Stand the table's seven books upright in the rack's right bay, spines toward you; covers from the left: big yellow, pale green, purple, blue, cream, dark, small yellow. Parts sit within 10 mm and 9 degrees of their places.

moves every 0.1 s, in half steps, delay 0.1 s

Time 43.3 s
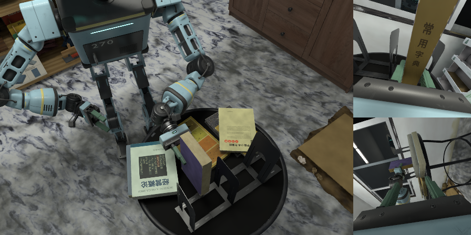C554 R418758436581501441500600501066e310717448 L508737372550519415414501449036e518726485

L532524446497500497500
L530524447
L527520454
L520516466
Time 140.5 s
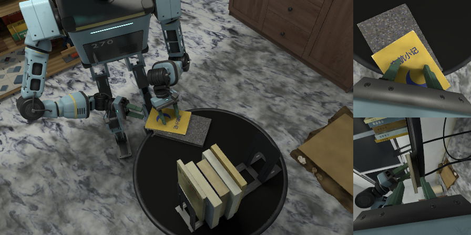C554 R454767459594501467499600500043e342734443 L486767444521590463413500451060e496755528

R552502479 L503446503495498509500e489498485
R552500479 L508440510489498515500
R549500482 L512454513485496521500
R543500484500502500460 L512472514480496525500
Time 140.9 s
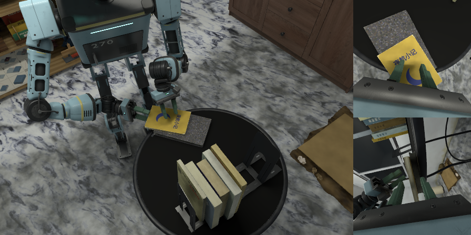C554 R465768454594501467499600500043e350736442 L487756446514590458414490450041e495755527

R524500490500502500460 L514480514479496528500
R506500498500500500464 L515480511479496528500e489506548
L519480499480494525500e486504534
L523480488480494525500e489502522
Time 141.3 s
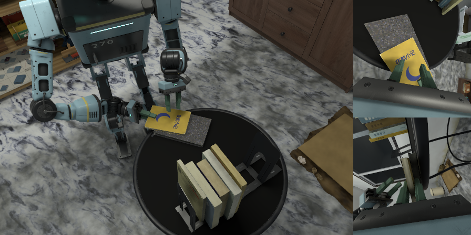C554 R470768453594500466500600500011e353736442 L490751448497583444420465451041e493756537

L527478487478496526500e491500521
L527480493478496526500
L526480500480496525500
L526480505482496525500
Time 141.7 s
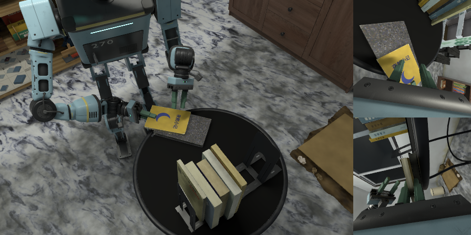C554 R469767453594500466500600500011e353736442 L496746446484571432432442455041e491756542

L521484504484496519500
L515490505490498513500e488500513
L508494503494498507500e491500504
hold
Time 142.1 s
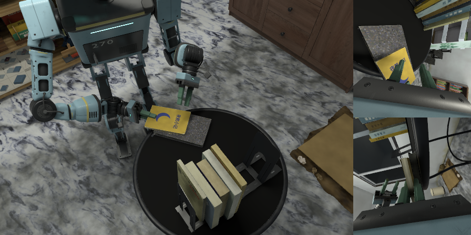C554 R469767453594500466500600500011e353736442 L501743448477561424441430460041e489756545

L500500500500500500500
L500500500
hold
hold
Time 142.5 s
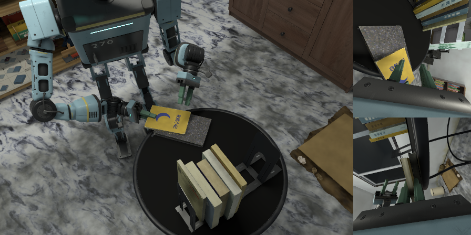C554 R469767453594500466500600500011e353736442 L501743448477561424441429461041e490756545

R502482499 L492500501496500506500
R499464492500498500500 L483500501490498513500
R491460467500494500500e480466467 L477498501484496519500
R483464442499490498500e472450458 L471498503482496525500
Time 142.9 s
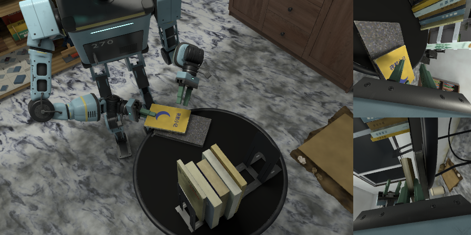C554 R469762450595501468499600500011e350733438 L498743448474553420449422465041e484757549

R481456432499488498500e465442456 L467498503479496528500
R482444434501490497500e462442461 L467496503479496528500
R483432444501492497500e465442467 L467496505479496528500
R490428459499492498500e470446474 L467496505479496528500e454484541
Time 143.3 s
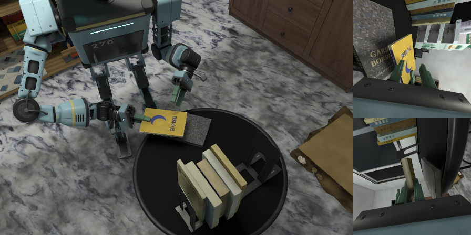C554 R465751436597501476499600501011e343720429 L490742449467534412468408477041e471754556

R492440471e477458481 L469496504479496528500e473484550
R493456479499498498500 L469496504479496528500e486484551
R498476490 L470498506478496526500e492484549
L472496505480496525500e485484537
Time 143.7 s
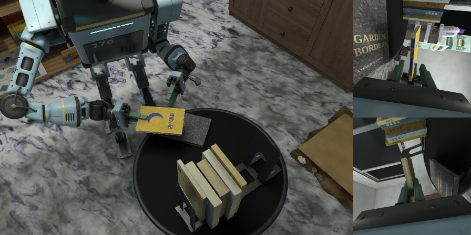C554 R463741431598501479499600500011e339712426 L484742450466512407488401492041e467751567

R500500500 L480496504485496521500e486488525
L486498502490498513500e496492517
L492500501494500507500e508496514
L496500502497500503500e513498512
